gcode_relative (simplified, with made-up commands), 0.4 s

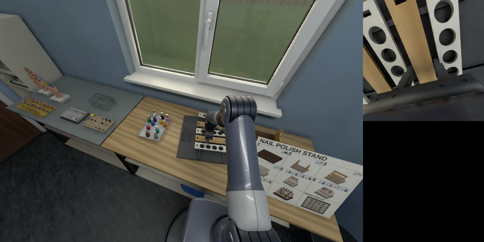R 570 177 24, 0 -1 -100, -98 -18 0, 53. Base. Camera 16 180 810, 63 21 -75, 32 -95 0

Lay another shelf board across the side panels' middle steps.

G91 G1 X0.0 Y0.4 Z-0.1 A0.0 B0.0 C0.0 S42.1
